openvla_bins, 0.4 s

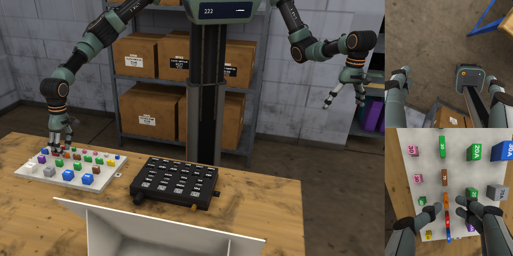R -483 78 1155, -4 91 41, -26 39 -89, 23, tips 0 -21 146, 12 19 147, -12 19 147. L 569 -91 1159, -2 87 49, -97 11 -22, 126, tips 0 75 145, 12 -74 147, -12 -74 147. Base. Camera 678, 1 -87 -48

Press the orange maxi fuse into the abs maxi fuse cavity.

128 127 132 128 128 128 47 128 128 128 128 128 128 128 128 128 128 128 128 128 128 128 255 128 128 128 128 128 128 128 128 128 128 128 128
